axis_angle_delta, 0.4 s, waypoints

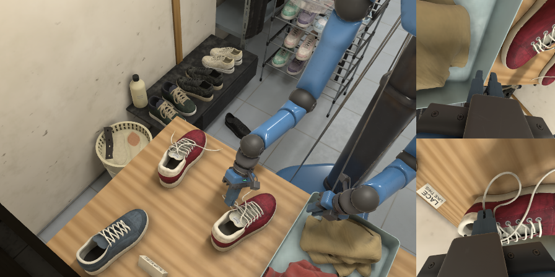R 649 -58 913, 49 21 -85, -87 15 -47, 2. L 440 131 920, 18 -43 -88, 46 -76 47, 13. Base. Camera 1045 342 2039, -35 -47 -81, -82 57 2

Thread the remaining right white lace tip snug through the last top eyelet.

right position: 0.0 0.0 0.0; gripper: 0.0
left position: 0.0 0.0 0.0
base: 0.0 0.0 0.0
